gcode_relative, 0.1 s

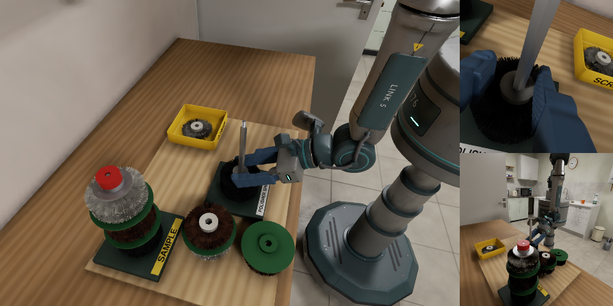R 617 211 955, 87 -13 -47, -14 -99 2, 43. Camera 604 626 1443, 7 -67 -74, -99 -11 1

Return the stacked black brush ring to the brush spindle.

G91 G1 X-1.9 Y-0.8 Z3.7
